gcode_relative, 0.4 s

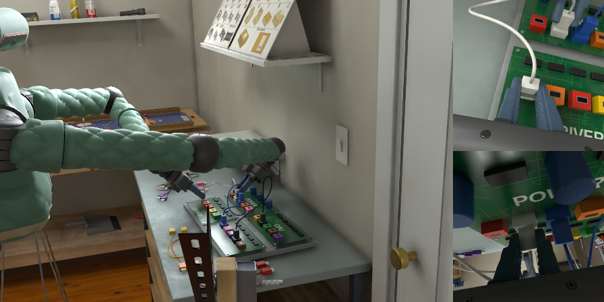R 825 151 64, -72 -1 -70, 2 -100 0, 19. L 690 188 65, 70 1 -71, 2 -100 1, 19. Base. Camera 262 -1561 745, 28 92 -28, 95 -31 -5

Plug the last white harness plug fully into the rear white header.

T1 G91 G1 X0.6 Y0.6 Z0.2 A0.1 B0.0 C-0.1 S33.8
T2 G91 G1 X-0.5 Y0.6 Z0.3 A0.3 B-0.1 C0.0 S33.8
